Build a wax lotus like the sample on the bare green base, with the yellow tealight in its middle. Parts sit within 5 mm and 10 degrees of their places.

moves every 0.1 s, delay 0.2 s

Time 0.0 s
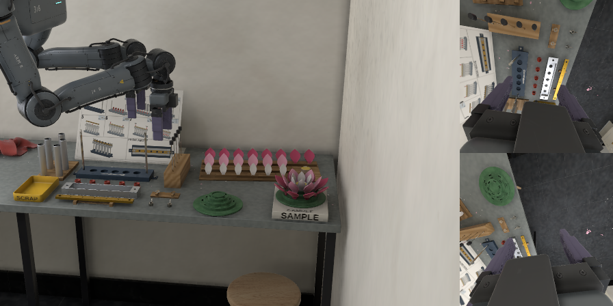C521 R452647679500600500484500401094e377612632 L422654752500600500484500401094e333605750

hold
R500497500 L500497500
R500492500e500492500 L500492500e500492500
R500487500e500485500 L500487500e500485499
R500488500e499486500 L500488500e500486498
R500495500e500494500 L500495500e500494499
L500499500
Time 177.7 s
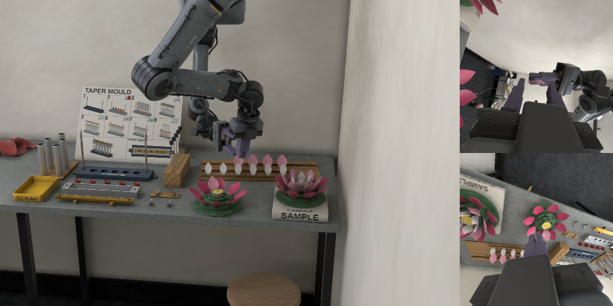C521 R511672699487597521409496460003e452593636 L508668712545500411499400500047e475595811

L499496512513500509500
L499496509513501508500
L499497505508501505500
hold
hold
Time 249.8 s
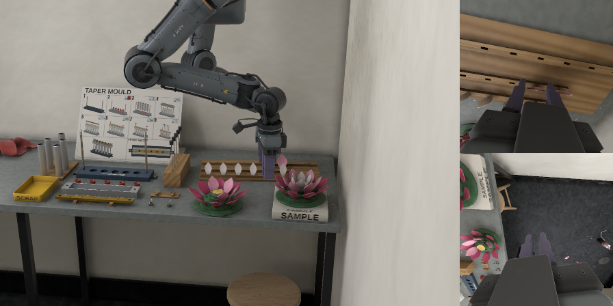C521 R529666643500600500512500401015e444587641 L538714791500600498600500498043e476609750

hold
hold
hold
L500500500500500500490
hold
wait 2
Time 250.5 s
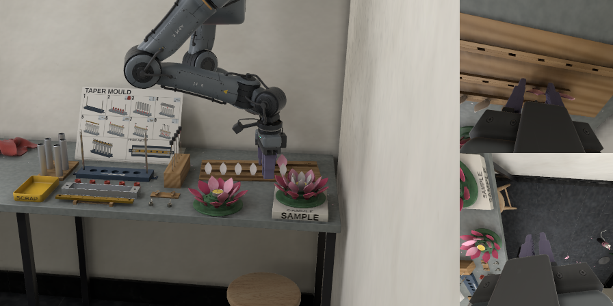C521 R529666643500600500512500401015e444587641 L538715791500600498600500498043e477609750

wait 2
L500499500
L500492500
L500483500
L500474499500501500500
L500467499500504500500
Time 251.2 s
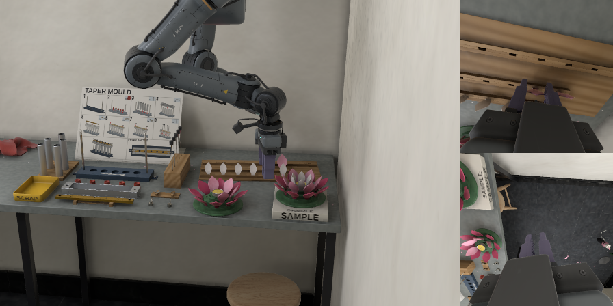C521 R529666643500600500512500401015e444587641 L538711791500600498600500498037e475608749

L498463496501516501500
L495463489502529501500
L490472478503540501500
L486483468503546500500
L483492462503549500500e459485544
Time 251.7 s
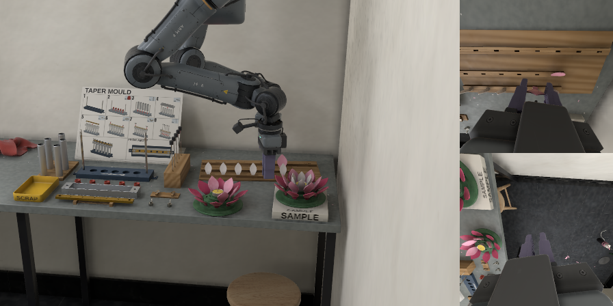C521 R529666643500600500512500401015e444587641 L536693786499600502591501459037e459604752

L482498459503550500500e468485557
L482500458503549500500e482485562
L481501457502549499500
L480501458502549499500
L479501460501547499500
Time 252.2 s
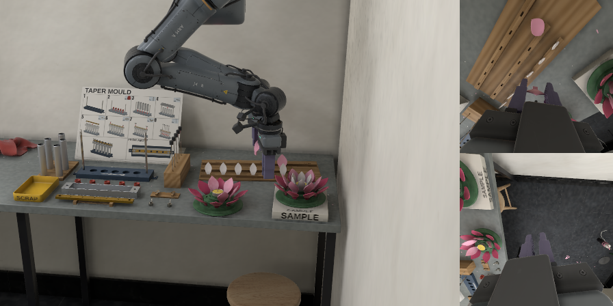C521 R529666643500600500512500401015e444587640 L528691767504600507531506405037e446596783

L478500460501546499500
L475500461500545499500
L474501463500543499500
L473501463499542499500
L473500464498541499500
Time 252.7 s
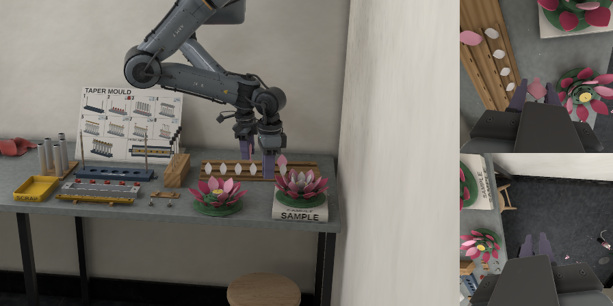C521 R529666643500600500512500401015e444587640 L516691745511599503447509416037e461594805

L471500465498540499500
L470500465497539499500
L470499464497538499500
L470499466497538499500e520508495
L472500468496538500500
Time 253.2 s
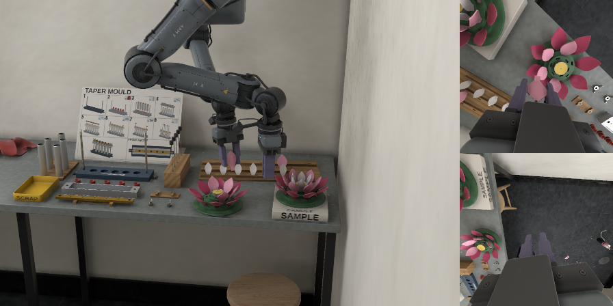C521 R529666643500600500512500401015e444587640 L501691725511599491403508477037e472597807

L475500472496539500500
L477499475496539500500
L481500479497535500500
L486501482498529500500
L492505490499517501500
